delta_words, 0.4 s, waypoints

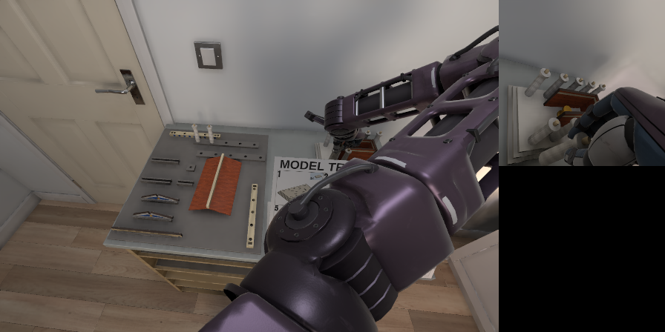R 266 464 455, 4 100 1, 75 -4 66, 9, tips 13 28 105, 20 49 105, 5 50 105, -9 34 53, -18 33 48. Base. Head -56 50. Camera 615, 0 77 64, 100 0 0

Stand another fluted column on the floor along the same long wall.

R right 73 up 5 near 9 tipnear 1 cw 18 tipright 1 close 9t500503500i500498500m500498500r500500500l500500500 E501500
